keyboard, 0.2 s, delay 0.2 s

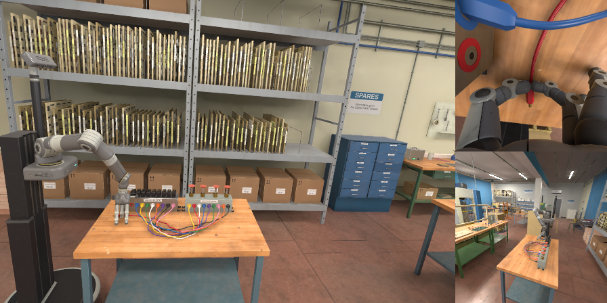R -663 918 1588, -3 100 -6, 35 -4 -94, 0, tips 0 -13 159, 30 113 166, 0 9 162, -30 113 166. Base. Camera 925, 2 24 97, 100 -8 0

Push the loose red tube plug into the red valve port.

> r19 index 0 -4 3 ring 0 -4 2
